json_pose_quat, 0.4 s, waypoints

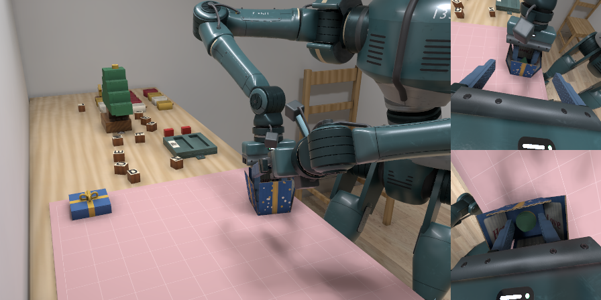R 384 -154 33, 14 19 -97, 81 -59 0, 47. L 440 -79 136, -51 -68 -53, -80 60 0, 110. Base. Camera 1056 322 462, -69 -63 -37, -67 74 0
{"right": {"position": [0.384, -0.154, 0.033], "rotation": [0.054, -0.884, -0.451, -0.109], "gripper": 0.047}, "left": {"position": [0.440, -0.079, 0.136], "rotation": [0.434, 0.392, -0.781, 0.219], "gripper": 0.110}, "base": [0.000, 0.000, 0.000]}

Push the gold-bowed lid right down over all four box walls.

{"right": {"position": [0.403, -0.173, 0.115], "rotation": [0.054, -0.888, -0.445, -0.105], "gripper": 0.087}, "left": {"position": [0.440, -0.078, 0.137]}}
